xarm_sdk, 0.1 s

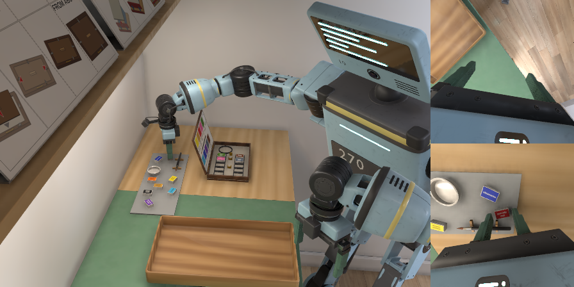R 387 -692 35, -2 -1 -100, -41 -91 2, 42. L 470 168 243, 0 0 -100, 0 100 0, 110. Base. Camera 1054 619 949, -48 -71 -51, -83 56 1
right.set_servo_cartesian([386.8, -692.3, 34.8, 178.9, 1.0, -24.0])
right.set_gripper_position(323)
left.set_servo_cartesian([469.8, 167.8, 243.5, -180.0, 0.0, -179.9])
left.set_gripper_position(850)
base.move(0.0, 0.0, 0.0)

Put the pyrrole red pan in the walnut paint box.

right.set_servo_cartesian([387.0, -691.9, 27.2, 178.9, 0.9, -24.0])
left.set_servo_cartesian([469.7, 167.9, 243.6, -180.0, 0.0, -179.9])
base.move(-0.1, -0.2, 0.0)
